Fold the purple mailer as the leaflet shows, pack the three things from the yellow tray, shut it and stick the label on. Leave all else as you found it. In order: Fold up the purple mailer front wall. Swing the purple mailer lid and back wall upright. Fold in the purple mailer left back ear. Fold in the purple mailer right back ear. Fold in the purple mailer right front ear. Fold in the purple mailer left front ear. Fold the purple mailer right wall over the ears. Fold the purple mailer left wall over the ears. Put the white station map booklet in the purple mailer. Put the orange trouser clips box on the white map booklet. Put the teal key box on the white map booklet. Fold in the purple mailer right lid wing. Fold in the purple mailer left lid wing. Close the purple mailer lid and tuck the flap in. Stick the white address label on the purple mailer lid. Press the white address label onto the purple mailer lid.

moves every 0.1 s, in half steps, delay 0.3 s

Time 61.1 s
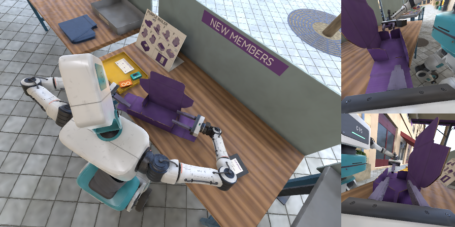C560 R527727373409505542542499591063e580694276 L451742394579550465459501409000e333688385

L574502447489502476500
L582502503490502480500
L566500554495500489500
L554500572
L551500560e540542545
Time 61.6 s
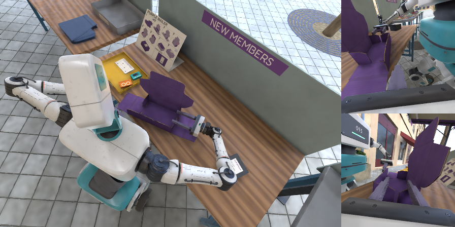C560 R527727373409505542542499591063e580694276 L448742375583542464460501409000e329680378

L566502539
L581502514
L582500489
R502526501 L575500470
L562502449
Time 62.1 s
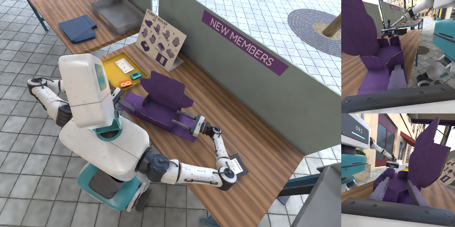C560 R527727373410505542542499591063e580694276 L465742388585537462459501409000e340696391

L543502442
L501500489
L458500543
L426502561
R502526501495500497512 L416496554498502501540
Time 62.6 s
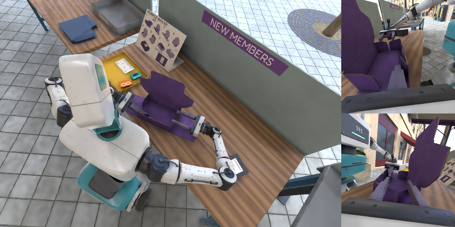C560 R527727373409505542542499591063e580694276 L483742378585538463459501409000e352703400

R502522501 L428460540500502500540
R500520500 L452426527505504503540
L481442512529522512540
R500524500 L502476501554542522540
L516494504566550527523e568500568
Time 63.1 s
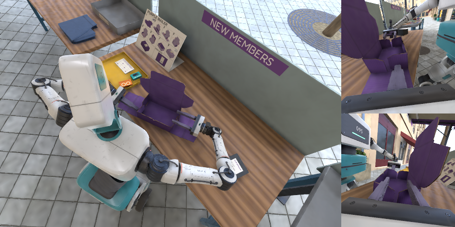C560 R527727373409505542542499591063e580694276 L466738390585538462459500409000e340695391

R502524499 L519498507569548528500e584490573
L519498509570548527500e594482571
L519496509570550527500e603472566
Re501496504 L520494511569550528500
L520492513569548528500
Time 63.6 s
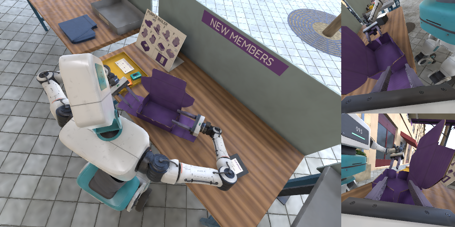C560 R527726373409505542542499591074e580694276 L465730392561570463428528436050e351691402

L521490515568548526500
L523488516568550526500
L523484516569550528500
L523482516564546527500
L518488511545530518500
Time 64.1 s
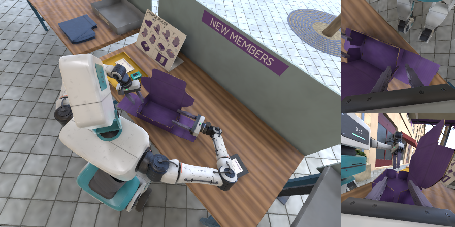C560 R527726373409505542542499591074e580693277 L470727395529596500404529499050e381680417

L510494505523516508500
hold
hold
hold
R499524498497500497503 L501534504498502501500
